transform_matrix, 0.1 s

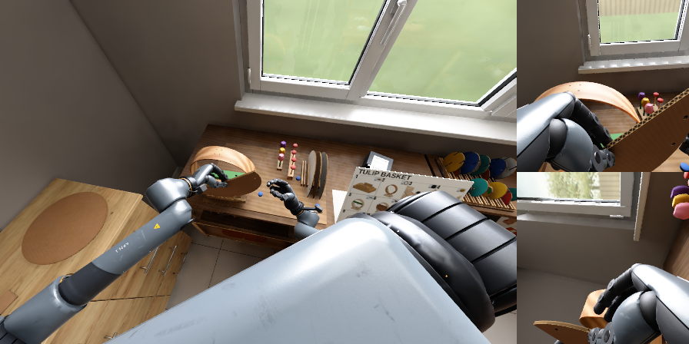R 390 -220 217, 23 78 58, 96 -28 -1, 18, tips 17 30 123, 25 64 125, 6 64 124, -13 40 67. L 462 -54 274, -14 -55 -82, -93 36 -9, 1, tips 16 -37 124, 24 -54 125, 6 -55 124, -13 -42 57. Base. Head -25 56. Camera 115 -30 815, 51 -24 -83, -42 -91 0
right matrix: -0.161 0.959 0.234 0.390 -0.562 -0.284 0.777 -0.220 0.811 -0.006 0.584 0.217; gripper: 0.018; thumb: 0.017 0.030 0.123; index: 0.025 0.064 0.125; middle: 0.006 0.064 0.124; ring: -0.013 0.040 0.067
left matrix: -0.344 -0.929 -0.137 0.462 -0.754 0.360 -0.550 -0.054 0.560 -0.086 -0.824 0.274; gripper: 0.001; thumb: 0.016 -0.037 0.124; index: 0.024 -0.054 0.125; middle: 0.006 -0.055 0.124; ring: -0.013 -0.042 0.057
base: 0.000 0.000 0.000
head: -0.435 0.974

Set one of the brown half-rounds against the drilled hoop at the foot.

right matrix: -0.161 0.959 0.232 0.389 -0.562 -0.283 0.777 -0.224 0.811 -0.005 0.585 0.214; middle: 0.006 0.063 0.124
left matrix: -0.445 -0.892 -0.074 0.480 -0.816 0.438 -0.376 -0.045 0.368 -0.107 -0.924 0.251; gripper: 0.000; thumb: 0.018 -0.054 0.118; index: 0.023 -0.044 0.121; middle: 0.006 -0.049 0.121; ring: -0.013 -0.041 0.058
